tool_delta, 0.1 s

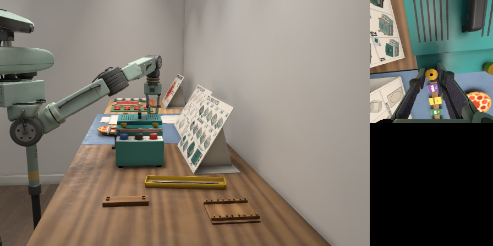R -151 300 1727, 0 100 0, -100 0 -4, 25. Base. Camera 473, 0 20 98, 100 -2 0

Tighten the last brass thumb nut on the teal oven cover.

R499500500500500440515 B500500500
